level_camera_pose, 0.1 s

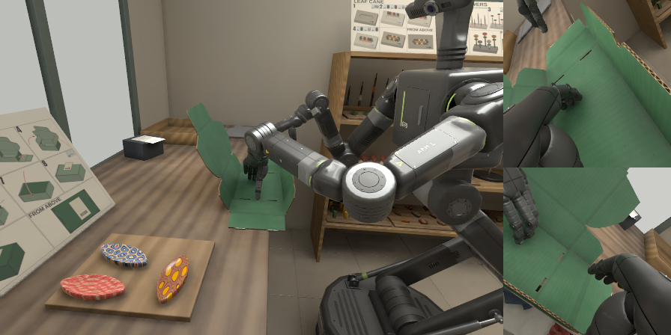R 122 306 1020, -9 100 1, -100 -9 0, 96, tips 15 -14 122, 21 107 124, 4 107 125, -12 107 121, -28 102 103. L 33 379 812, -8 100 -1, -1 -1 -100, 96, tips 15 18 119, 21 -117 117, 4 -117 116, -12 -119 114, -28 -115 94. Base. Camera 1167, 1 35 94, 100 -4 0
R530576505491600501400491500096t500500500i500500500m500500500r500500500l500500500 L508595453492600499499499400096t500500500i500500500m500500500r500500500l500500500 B500500500

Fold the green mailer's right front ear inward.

R530580505486599501401486502092t500510502i500494501m500495500r500495500l500497501 L509599452493600495499495400096t500496502i500505502m500500501r500499500l500500499
